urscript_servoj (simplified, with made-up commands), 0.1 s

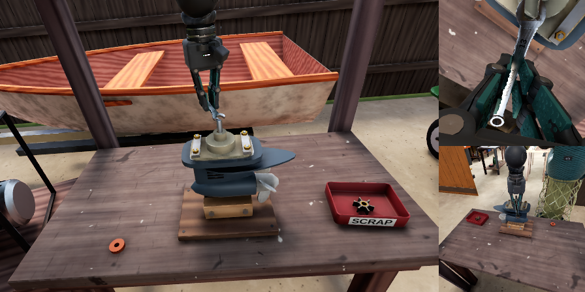R joints 135 -12 -7 96 20 -42 138, 795 -171 301, 0 0 -100, -51 86 0, 13. Torso joints 702. Base. Camera 236 -330 553, 80 20 -56, 20 -98 -7
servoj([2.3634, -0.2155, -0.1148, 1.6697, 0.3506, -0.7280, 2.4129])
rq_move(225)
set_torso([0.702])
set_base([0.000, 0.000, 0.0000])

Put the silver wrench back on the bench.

servoj([2.3329, -0.1404, -0.1467, 1.6292, 0.2995, -0.7351, 2.3491])
rq_move(255)
set_torso([0.705])
set_base([0.000, 0.000, 0.0001])
